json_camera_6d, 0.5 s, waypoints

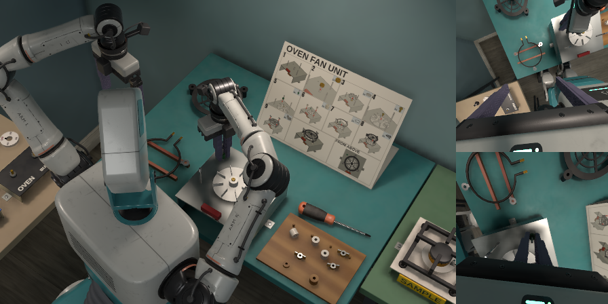R -15 5 1861, -1 62 79, 86 -39 32, 14. L -270 -136 1677, -1 62 79, 69 57 -45, 128. Base. Camera 2419, 1 -62 -79
{"right": {"position": [-0.015, 0.005, 1.861], "rotation": [-0.505, -0.680, 0.531, 0.863, -0.394, 0.316], "gripper": 0.014}, "left": {"position": [-0.270, -0.136, 1.677], "rotation": [0.726, -0.536, 0.430, 0.687, 0.573, -0.446], "gripper": 0.128}, "base": [0.000, 0.000, 0.000]}

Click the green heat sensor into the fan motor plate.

{"right": {"position": [-0.016, 0.023, 1.884], "rotation": [-0.505, -0.680, 0.531, 0.863, -0.393, 0.317], "gripper": 0.000}, "left": {"position": [-0.270, -0.136, 1.677], "rotation": [0.726, -0.536, 0.430, 0.687, 0.573, -0.446], "gripper": 0.128}, "base": [0.000, 0.000, 0.000]}
